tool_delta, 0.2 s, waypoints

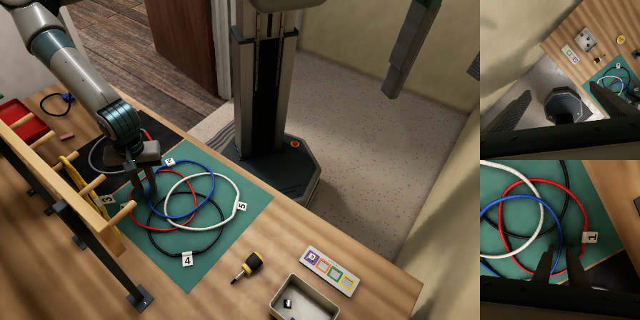R -268 705 495, 0 100 0, -99 0 -16, 26. L 262 245 350, 0 100 0, -96 0 -28, 128. Camera 724, -1 76 65, 100 1 0

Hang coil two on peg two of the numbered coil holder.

R501500509500500500500 L500500500500500500500
